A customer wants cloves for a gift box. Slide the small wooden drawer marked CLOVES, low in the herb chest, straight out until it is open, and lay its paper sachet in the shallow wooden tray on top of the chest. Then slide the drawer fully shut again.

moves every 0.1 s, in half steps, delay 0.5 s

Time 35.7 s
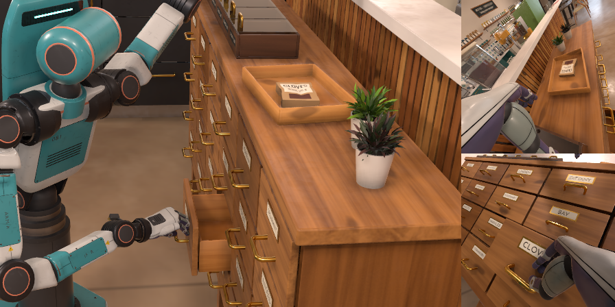C525 R473766685541574554569436535012t515534622i521561622m504561623r488561619l474561608e382747590 L520599733500600500419500559093t515510622i521397619m504395623r487394619l472398598e468622765

R529498503l496505500
R525498504l496505500
R523498504l496506500
R521500504500500500500r500500499l497504500
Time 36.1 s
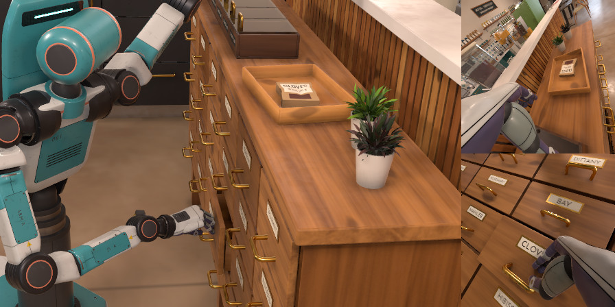C525 R491766688547574548570436531012t515534622i521561622m504561623r488561619l474562608e393748600 L520599733500600500419500559093t515510622i521397619m504395623r487394619l472398598e468622765

Rr500502500
Rl496507500
Rm499500500r499505502
R508502501r499506502
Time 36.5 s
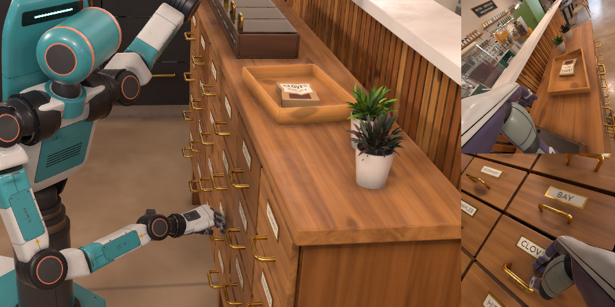C525 R499766689548574546571436530012t515534622i521561622m504561623r488562620l472564608e399747604 L520599733500600500419500559093t515510622i521397619m504395623r487394619l472398598e468622765

R506502501t500498500i500502500m499502500r498509503l496509501
R491498496t500495500i500505500m499507500r498515503l496512501
R474494489t500492500i500508500m500512500r499516502l496517500
R454486472t500490500i500510500m500511500r499520501l498520499
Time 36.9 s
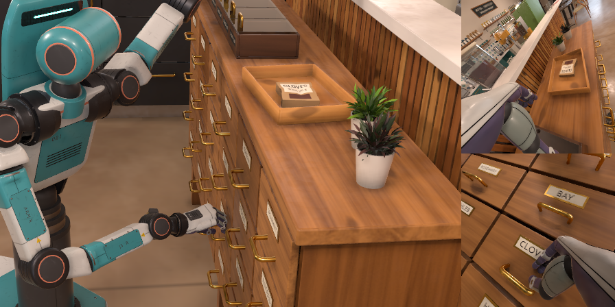C525 R501766689549574546571435529012t515534622i521561622m505561623r488557618l474560607e399748605 L520599733500600500419500559093t515510622i521397619m504395623r487394619l472398598e468622765

R437482455t500489500i500511500m501510500r500515499l501515498
R431480443t500489500i500511500m500509500r501508499l503505499
R430478438r501502500l502500500e442484427
R434478439m500503500r501499500l501497501e444478429
R441480446r500499500
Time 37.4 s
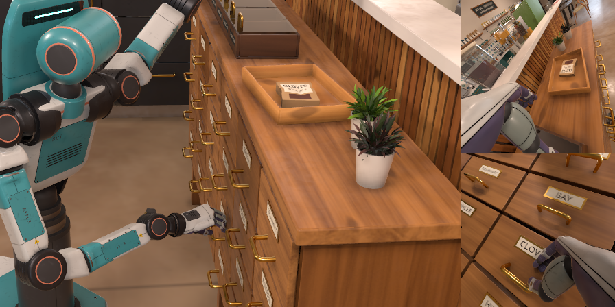C525 R498765688549574546571435529022t515529622i521566623m503567623r487568620l471570607e397748604 L521599733500600500419500559093t515510622i521397619m504395623r487394619l472398598e468622765

R456486459l499500500
R471492473l500501500
R485494486l500501500
hold
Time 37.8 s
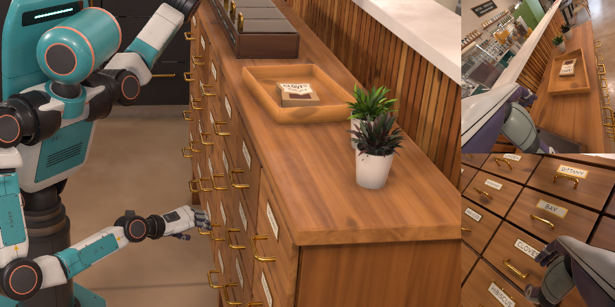C525 R484761676548575546571436530047t515517622i521579623m504579623r487582619l472583606e385746590 L520599733500600500419500559093t515510622i521397619m504395623r487394619l472398598e468622765

hold
R500500500
hold
hold
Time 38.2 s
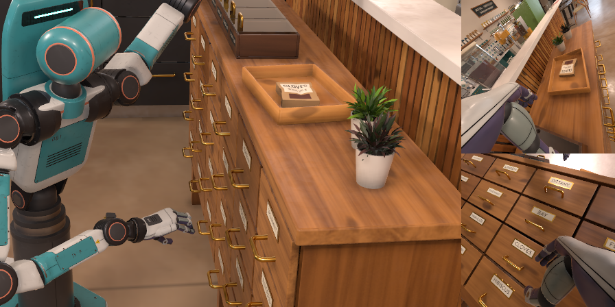C525 R474758667548575546571436530050t515515622i521580623m504580623r488581619l472582606e375742580 L520599733500600500419500559093t515510622i521397619m504395623r487394619l472398598e468622765

hold
hold
hold
hold
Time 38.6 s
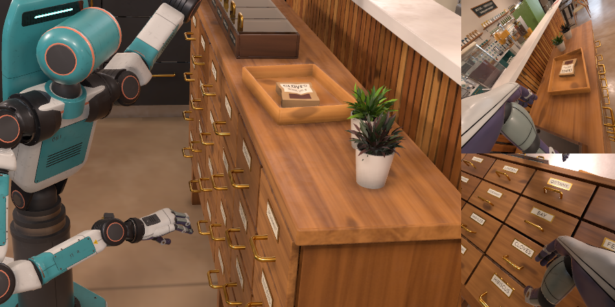C525 R474757666548575546571436530050t515515622i521580623m504580623r488581619l473582606e375742579 L520599733500600500419500559093t515510622i521397619m504395623r487394619l472398598e468622765

hold
hold
hold
hold
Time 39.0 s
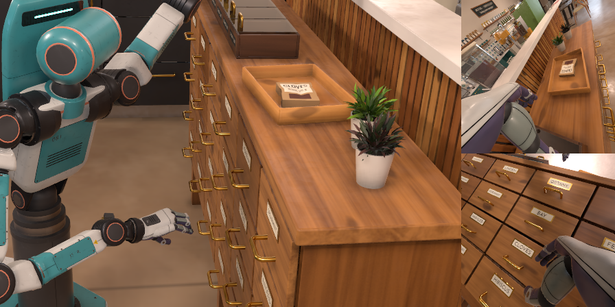C525 R474757666548575546571436530050t515515622i521580623m504580623r488581619l473582606e375742579 L520599733500600500419500559093t515510622i521397619m504395623r487394619l472398598e468622765

done
